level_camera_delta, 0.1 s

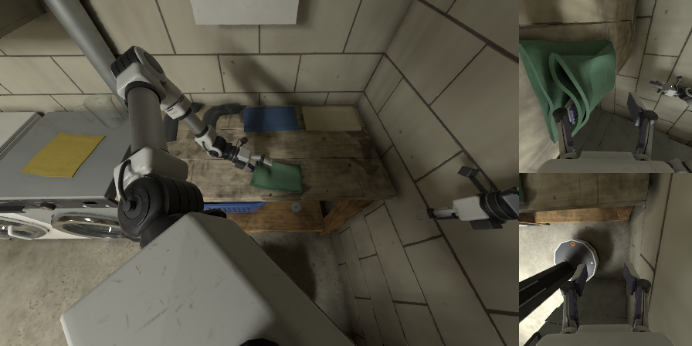R 503 510 179, -19 97 18, 98 18 4, 60. L 26 622 429, 89 43 -15, 43 -90 -7, 73. Camera 1550, 0 84 54, 100 0 0

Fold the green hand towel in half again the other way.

R500500500 L494512501501500500460
